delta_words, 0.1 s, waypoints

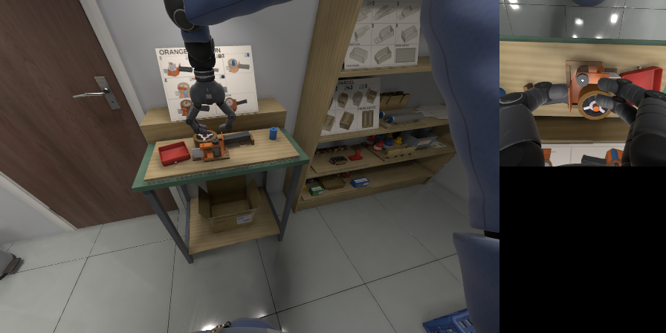R -137 312 562, 0 100 0, -98 0 -20, 44, tips 0 -34 158, 15 33 160, -15 33 160. Base. Camera 451, 0 66 75, 100 0 0

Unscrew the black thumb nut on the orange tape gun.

R left 1 down 8 away 1 cw 10 open 1t500499501i500500500m500500500 B500500499
